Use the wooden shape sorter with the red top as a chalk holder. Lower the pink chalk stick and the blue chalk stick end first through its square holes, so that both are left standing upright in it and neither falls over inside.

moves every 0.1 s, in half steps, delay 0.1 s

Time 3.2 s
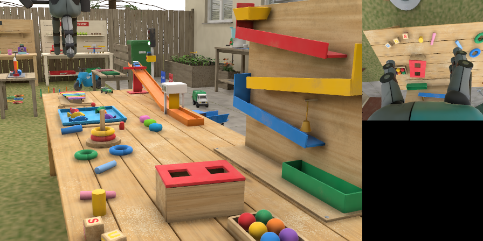C514 R435516471499600500464500593106t500436622i519562623m500562623r481562623

hold
Ri500502499r500502499
Ri500509496r500509496
Ri500512494r500512494
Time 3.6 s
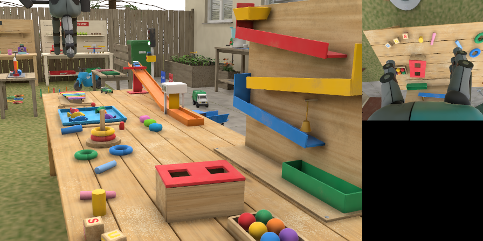C514 R435516471499600500464500593106t500436622i519565622m500562623r481565622

Ri500519488r500519488
Ri500515490r500515490
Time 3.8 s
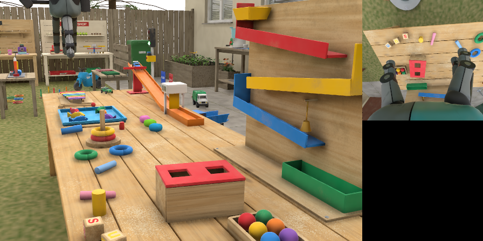C514 R435516471499600500464500593106t500436622i519574617m500562623r481574617

Ri500511492r500511492
Ri500506495r500506495
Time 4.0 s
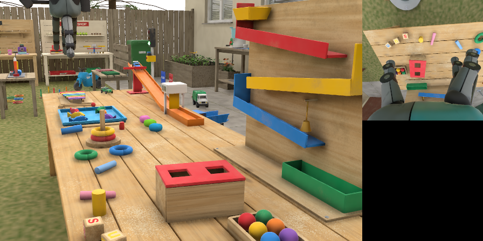C514 R435516471499600500464500593106t500436622i519583611m500562623r481583611

hold
hold
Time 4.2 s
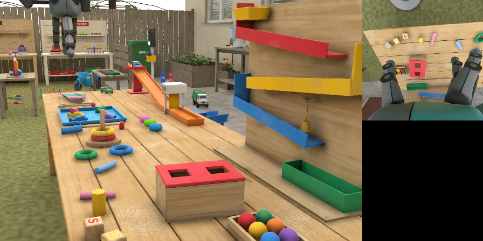C514 R435516471499600500464500593106t500436622i519585609m500562623r481585609

R503510504t500504500m500496500
R505524507499502502500t500507500m500493500
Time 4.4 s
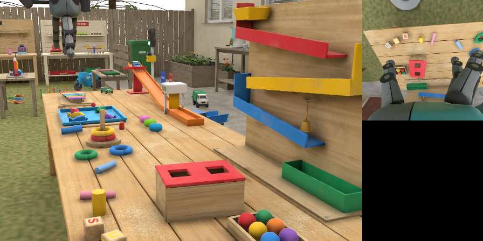C514 R435517471499600500464500593106t500437622i519586609m500561623r481586609

R511550517499504502500t500510500m500490500
R519580528500506504500t500511500m500490500
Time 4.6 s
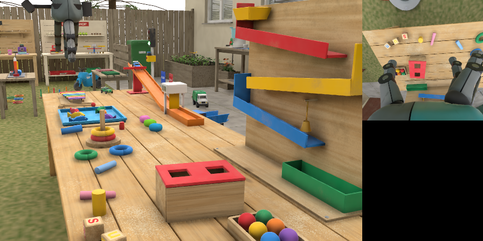C514 R436521473498600500466500594098t500442622i519586609m500555624r481586609

R522600536499506506500t500509499m500490499
R524606537499508506500t500508499m500489499
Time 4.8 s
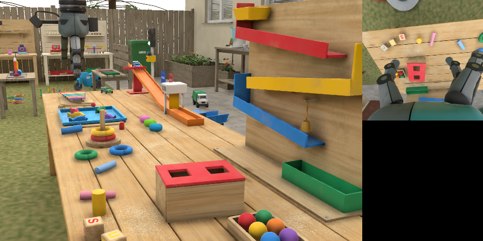C514 R439532476496600499468499595086t500449622i519586609m500549624r481586609

R526610538498510508500t500506500m500489500
R526612536498512508500t500506500m500489500
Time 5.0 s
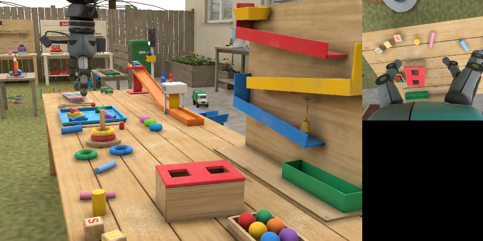C514 R441544480493600499472499596075t500452622i519586609m500542623r481586609

R525610535498510508500t500507500m500489500
R525610535498510508500t500508500m500495500
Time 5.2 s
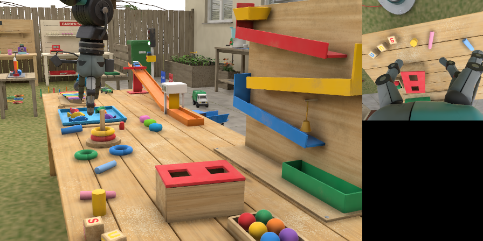C514 R444556484489599498475499597066t500455622i519586609m500536623r481586609

R525610535500512509500t500509500m500496500
R523612534498512508500t500509500
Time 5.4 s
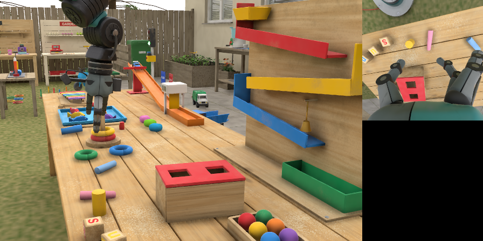C514 R447568488486599498480499598060t500459622i519586609m500534623r481586609

R521612533499510506500t500498500
R521612533499510506500t500503500i500498502m500488499r500498502
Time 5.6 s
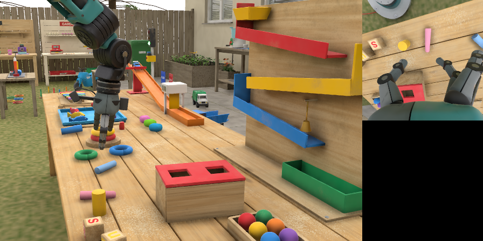C514 R449580492483599498483500599055t500462622i519586609m500532623r481586609

R520606526499508506500t500497499i500501500m500499500r500501500
R514596521500506504500t500502499
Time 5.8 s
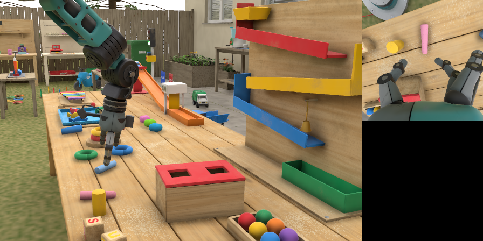C514 R451592494480598497487500599050t500462622i519586609m500527623r481586609

R509572513499504502500t500503499
R504548506t500505500
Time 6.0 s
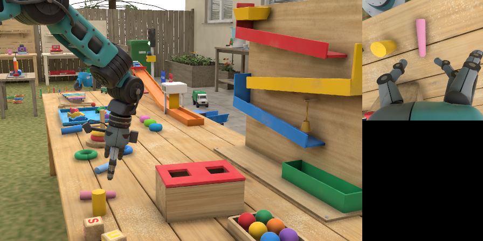C514 R452600496479598497488500599053t500462622i519585609m500530623r481585609

R501524503t500503500m500496499
Rt500510499i500499501m500484497r500499501
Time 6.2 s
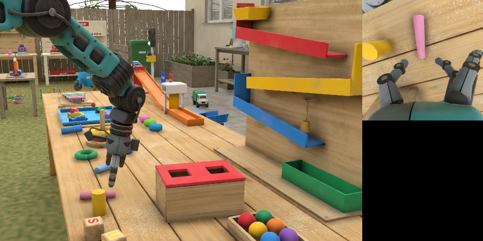C514 R452603496479598497489501599051t500465622i519585609m500530623r481585609

R500500500t500502500i500501499m500501500r500501499
hold
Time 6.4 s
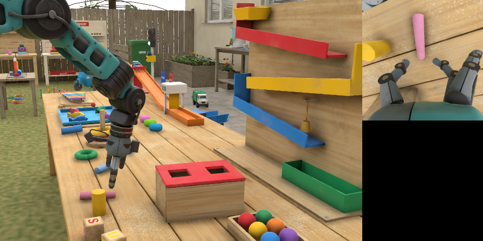C514 R452603496479598497489500599039t500469621i519585610m500523622r481585610

hold
hold
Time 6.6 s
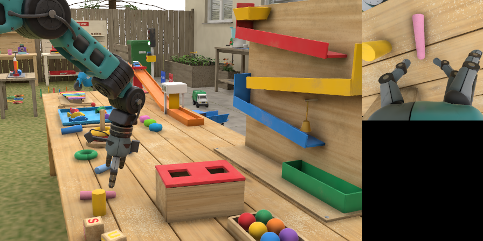C514 R452603496479598497489500599047t500468621i519585610m500530623r481585610

Ri500502498r500502498
hold
Ri500501499m500500501r500501499
R501506498t500504500m500496500
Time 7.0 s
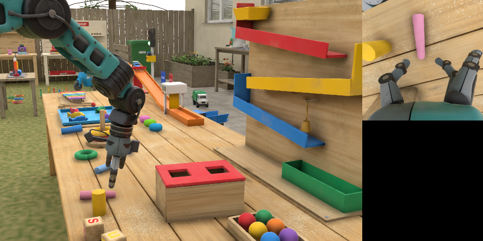C514 R452603496479598497489500599049t500467622i519585610m500531623r481585610

R499516497t500505500m500495500
R500526496i500502498m500495500r500502498
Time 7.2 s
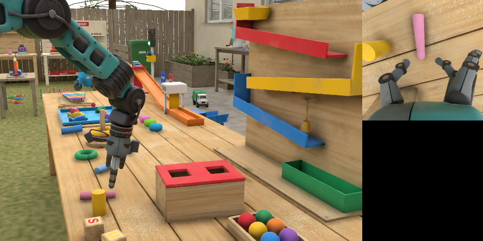C514 R452604496479598497489500599046t500468622i519584610m500529623r481584610

R499532497t500505500m500495500
R499534497t500505500m500495500
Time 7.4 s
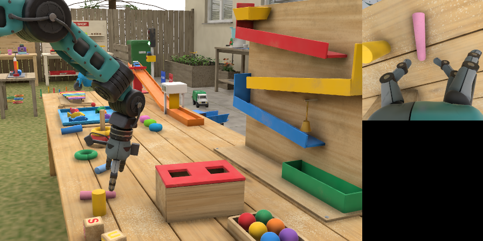C514 R452607495479598497489500599041t500471622i519584610m500527623r481584610

R500530500t500505500m500495500
R500522500t500505500m500495500
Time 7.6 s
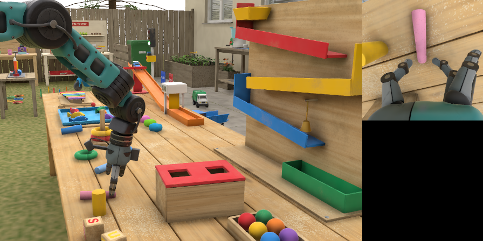C514 R452611495479598497489500599035t500474622i519584610m500524623r481584610

R500512500t500505500m500495500
R498508499t500505500m500495500
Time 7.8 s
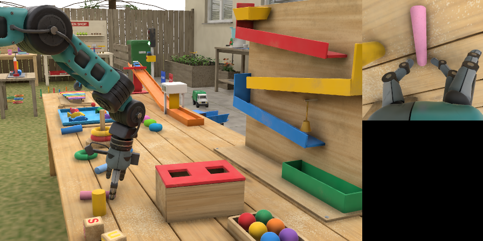C514 R452612495479598497489500599030t500476622i519584610m500521623r481584610

Rt500505500m500495500
Rt500505500m500495500
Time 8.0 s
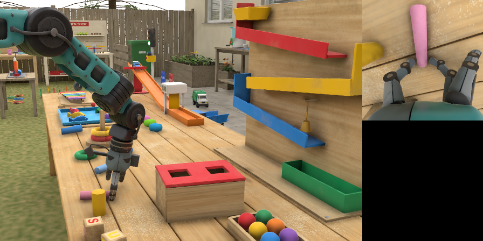C514 R452613495479598497489500599025t500479622i519584610m500518623r481584610

Rt500505500m500495500
Rt500505500m500495500
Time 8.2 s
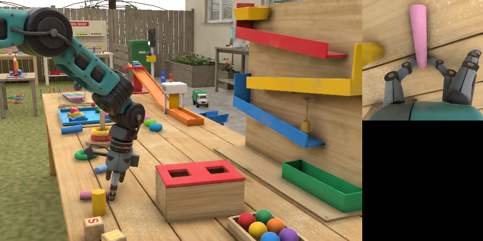C514 R452613495479598497489500599020t500481622i519584610m500516623r481584610

Rt500500501m500497500
Rt500500499i500501499m500498499r500501499
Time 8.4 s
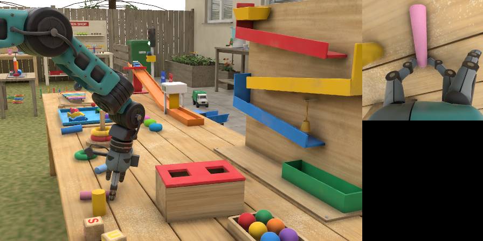C514 R452613495479598497489500599017t500483622i519584610m500515624r481584610

Rt500500499
hold
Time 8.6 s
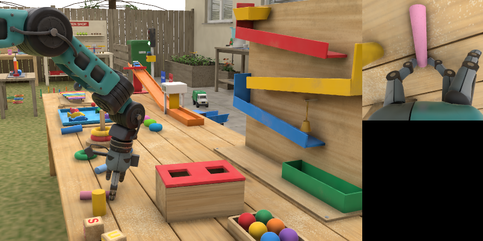C514 R452613495479598497489500599018t500482622i519584611m500514623r481584611

R500496500i500501499r500501499
R500490500
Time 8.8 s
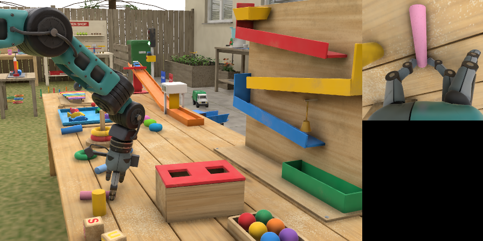C514 R452613495479598497489500599018t500482621i519583611m500514623r481583611

R497480501500500504500
R494468499500500509500
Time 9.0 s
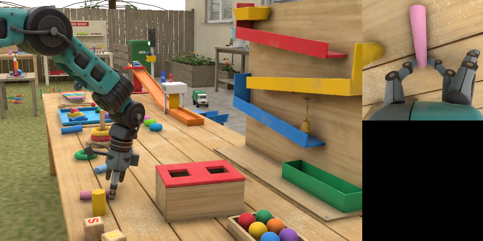C514 R452612495479598497489500599018t500482621i519583612m500514623r481583612

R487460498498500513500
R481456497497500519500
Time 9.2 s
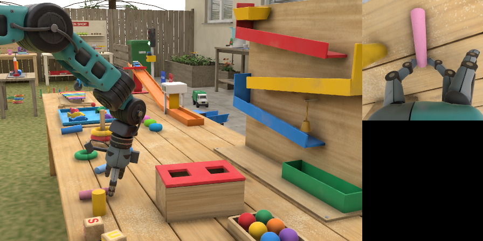C514 R451608495475597497488500599018t500482621i519582612m500514623r481582612

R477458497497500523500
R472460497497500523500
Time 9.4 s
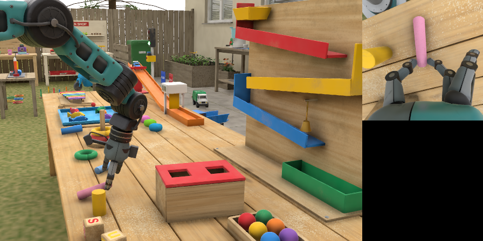C514 R448603495468595496489500599018t500482621i519582612m500514623r481582612

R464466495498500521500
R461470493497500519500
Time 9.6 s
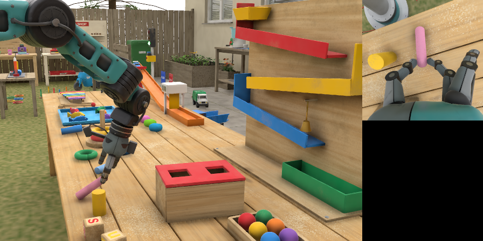C514 R445599495461592495488500599018t500482621i519582612m500514623r481582612

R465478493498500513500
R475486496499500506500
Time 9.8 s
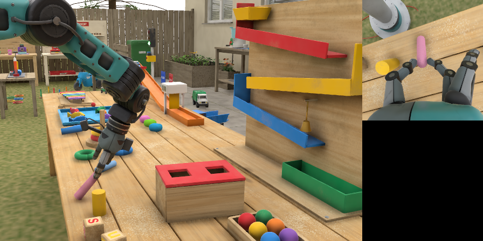C514 R441596494455589494488500599018t500482621i519582612m500514623r481582612

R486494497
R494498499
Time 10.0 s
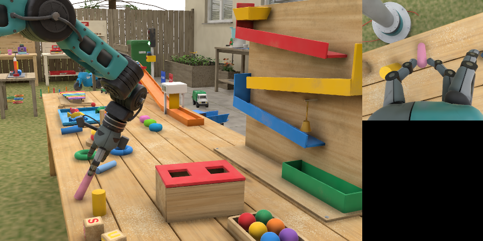C514 R438595494454588494488500599018t500482621i519582612m500514623r481582612

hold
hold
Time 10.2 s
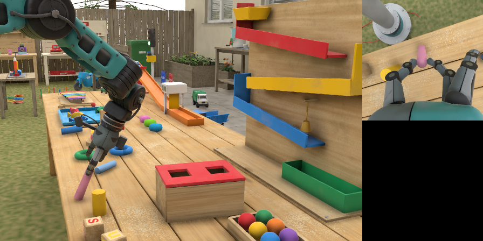C514 R438594494454588494488500599018t500482621i519582612m500514623r481582612

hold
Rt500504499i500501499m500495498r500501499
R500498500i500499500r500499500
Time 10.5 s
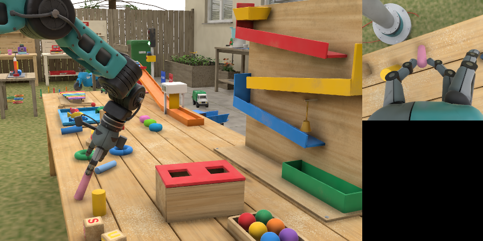C514 R438594494454588494488500599017t500482621i519582612m500514623r481582612

R500490500m500496499
R503478499500502500500
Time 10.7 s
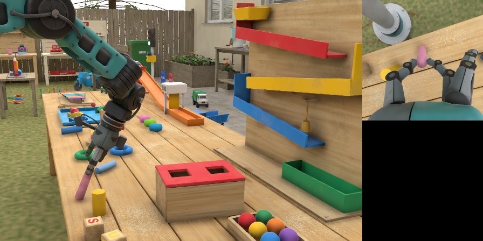C514 R438594494454588494488500599016t500483621i519579614m500514623r481579614

R507458499495512497500i500502499r500502499
R513440496490524493500
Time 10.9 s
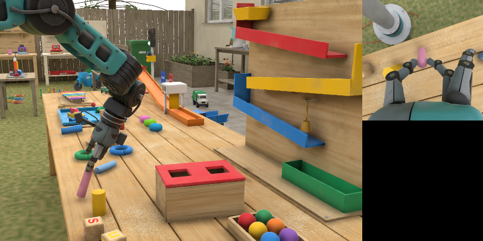C514 R439590494454589495492502600017t500483621i519578615m500514623r481578615

R526428493482542486500
R539426491476558481500
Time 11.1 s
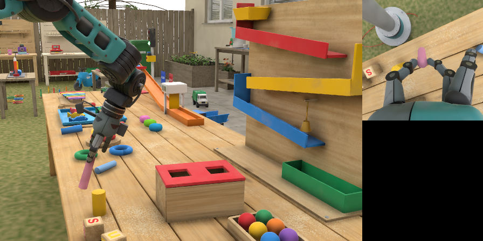C514 R441582493458590496507508599017t500483621i519580613m500514623r481580613

R548432489474568480500
R556442486477574479500i500499501m500495498r500499501
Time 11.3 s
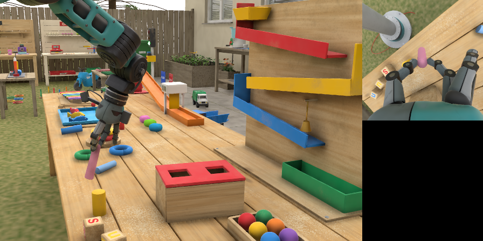C514 R447574492464593497532516593017t500483621i519581613m500514623r481581613

R559454485479576480500
R561458486480576478500
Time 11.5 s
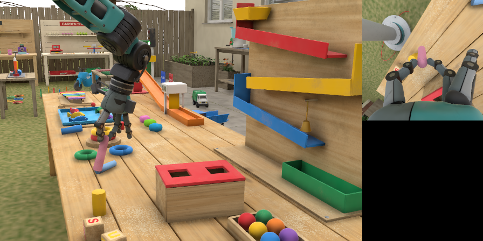C514 R453569490470595498558520579016t500483621i519581613m500514623r481581613

R564466485482578477500
R566470485486580479500t500504499m500494498
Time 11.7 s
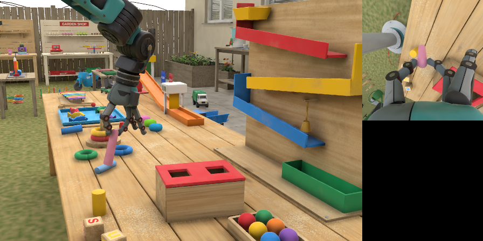C514 R460566488477597499579519558016t500483621i519580614m500514623r481580614

R567476483489582481500
R569478484492580480500
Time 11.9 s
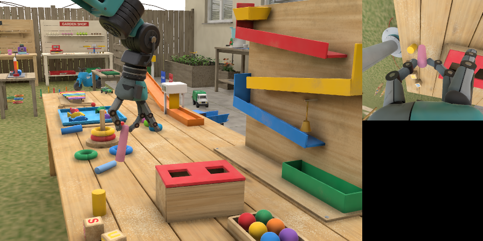C514 R467563486484599501594515530016t500483621i519580614m500514623r481580614

R571482485494578481500
R576486483497578483500
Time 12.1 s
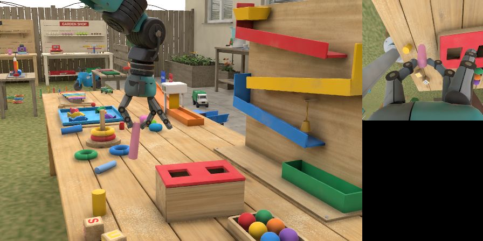C514 R475561485491600502600509501016t500483621i519580614m500514623r481580614

R579492482500578482500
R582496481502572483500
